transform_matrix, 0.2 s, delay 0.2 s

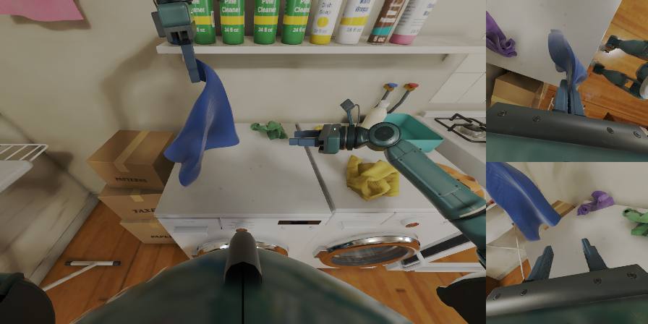R 527 -167 1047, 43 84 -32, 85 -50 -17, 51. L 519 111 1231, 0 -8 -100, -99 -15 1, 2. Base. Head 0 45. Camera 111 0 1355, 71 0 -71, 0 -100 0
right matrix: 0.307 0.851 0.426 0.527 0.202 -0.496 0.845 -0.167 0.930 -0.174 -0.324 1.047; gripper: 0.051
left matrix: 0.151 -0.988 0.000 0.519 -0.985 -0.151 -0.079 0.111 0.078 0.012 -0.997 1.231; gripper: 0.002
base: 0.000 0.000 0.000
head: 0.000 0.784

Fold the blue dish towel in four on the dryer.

right matrix: 0.286 0.824 0.490 0.514 0.179 -0.548 0.817 -0.173 0.941 -0.146 -0.304 1.046
left matrix: 0.379 -0.925 0.019 0.521 -0.922 -0.379 -0.077 0.099 0.078 0.012 -0.997 1.241; gripper: 0.000
